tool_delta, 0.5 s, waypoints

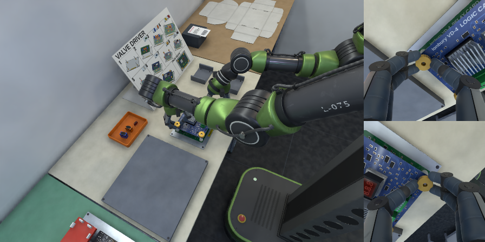R 118 719 595, 2 100 -1, 98 -1 20, 14, tips 0 -17 145, 12 14 146, -12 14 146. L -51 719 505, -1 100 1, 97 1 23, 13, tips 0 16 145, 12 -14 146, -12 -14 146. Base. Camera 766, -4 81 58, 100 5 0

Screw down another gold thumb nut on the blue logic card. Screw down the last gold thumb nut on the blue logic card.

R500499499502501523486t500512496i500490497m500492497 L499501498499499524487t500483493i500511496m500510496 B500500500
